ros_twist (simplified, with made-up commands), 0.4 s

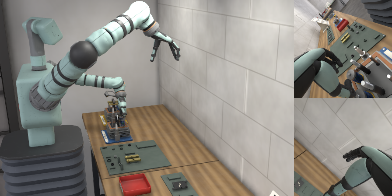R 484 -281 1465, 0 0 -100, 100 0 0, 81, tips 13 -10 103, 18 89 104, 3 90 105. L 411 345 1004, 1 -8 -100, -11 99 -8, 22, tips 13 -14 91, 14 -61 92, 5 -36 62. Base. Camera 85 -1640 1756, 22 93 -30, 97 -24 -3

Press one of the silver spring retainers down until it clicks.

right_twist: {linear: {x: 0.000, y: -0.003, z: -0.001}, angular: {x: 0.00, y: 0.00, z: 0.00}}
right_gripper: {position: 0.081}
right_thumb: {thumb_x: 0.000, thumb_y: 0.000, thumb_z: 0.000}
right_index: {index_x: 0.000, index_y: 0.000, index_z: 0.000}
right_middle: {middle_x: 0.000, middle_y: 0.000, middle_z: 0.000}
left_twist: {linear: {x: -0.004, y: -0.002, z: 0.020}, angular: {x: 0.16, y: 0.01, z: -0.19}}
left_gripper: {position: 0.019}
left_thumb: {thumb_x: 0.000, thumb_y: 0.000, thumb_z: 0.000}
left_index: {index_x: 0.000, index_y: 0.000, index_z: 0.000}
left_middle: {middle_x: 0.000, middle_y: 0.000, middle_z: 0.000}
cmd_vel: {linear: {x: 0.000, y: 0.000}, angular: {z: 0.000}}
